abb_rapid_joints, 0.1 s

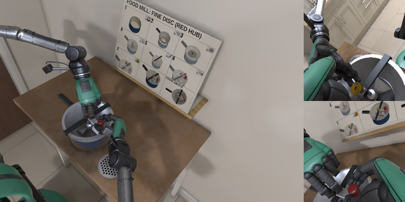R joints 39 73 -52 126 105 -16 34, 426 -70 152, -14 90 -42, 99 15 0, 17, tips 16 30 124, 24 61 125, 7 62 126, -10 41 65, -21 39 59. L joints 105 36 -100 99 126 -62 -61, 425 3 149, 1 0 -100, 39 92 1, 19, tips 15 -31 124, 24 -65 125, 6 -65 125, -10 -43 56, -22 -41 51. Torso joints 238. Base. Camera 152 -478 804, 55 39 -74, 65 -75 10
T_ROB_R: MoveAbsJ [38.5,73.1,-52.4,125.9,104.7,-15.8,33.7], vmax, fine, tool0;
T_ROB_R: g_MoveTo 16.8;
T_ROB_R: Set_thumb [15.9,29.7,124.3];
T_ROB_R: Set_index [24.0,61.4,125.4];
T_ROB_R: Set_middle [6.8,61.7,125.9];
T_ROB_R: Set_ring [-9.8,40.7,64.7];
T_ROB_R: Set_little [-21.2,39.1,58.8];
T_ROB_L: MoveAbsJ [104.5,35.7,-100.2,98.8,126.2,-61.6,-60.8], vmax, fine, tool0;
T_ROB_L: g_MoveTo 19.2;
T_ROB_L: Set_thumb [15.3,-30.8,123.7];
T_ROB_L: Set_index [24.1,-64.9,125.1];
T_ROB_L: Set_middle [5.6,-65.1,124.8];
T_ROB_L: Set_ring [-10.0,-43.0,56.3];
T_ROB_L: Set_little [-21.7,-41.4,50.7];
Set_torso [238.1];
Set_base [0.0,0.0,0.0];

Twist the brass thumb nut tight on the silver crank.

T_ROB_R: MoveAbsJ [38.7,73.4,-52.2,126.1,104.8,-15.9,33.8], vmax, fine, tool0;
T_ROB_R: g_MoveTo 14.2;
T_ROB_R: Set_thumb [15.0,31.8,124.7];
T_ROB_R: Set_index [24.0,62.0,125.4];
T_ROB_R: Set_middle [6.6,59.9,124.8];
T_ROB_R: Set_ring [-9.8,40.8,63.9];
T_ROB_R: Set_little [-21.0,39.1,58.9];
T_ROB_L: MoveAbsJ [101.5,24.9,-96.8,84.2,131.2,-83.1,-88.4], vmax, fine, tool0;
T_ROB_L: g_MoveTo 4.5;
T_ROB_L: Set_thumb [14.7,-48.8,117.8];
T_ROB_L: Set_index [21.7,-53.4,121.2];
T_ROB_L: Set_middle [5.6,-55.3,120.8];
T_ROB_L: Set_ring [-10.1,-43.2,56.2];
T_ROB_L: Set_little [-21.0,-40.6,51.2];
Set_torso [236.2];
Set_base [0.0,0.2,0.0];
